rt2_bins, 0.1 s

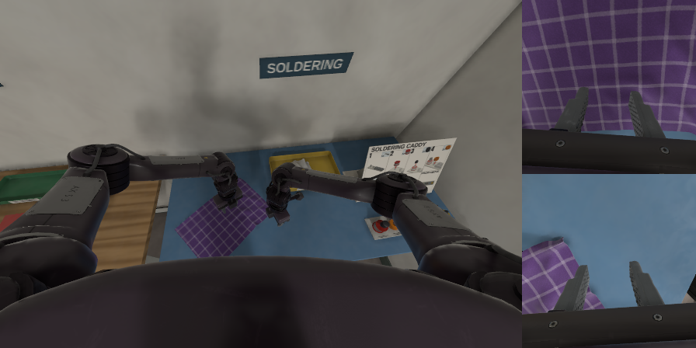R 369 -68 104, -7 -4 -100, -91 -41 8, 46. L 420 141 104, -6 8 -100, 57 -81 -10, 46. Base. Head 0 57. Camera 127 0 844, 54 0 -84, 0 -100 0

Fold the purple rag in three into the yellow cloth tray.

0 128 133 128 129 127 114 148 134 131 128 126 127 130 147 128 128 128 128 128
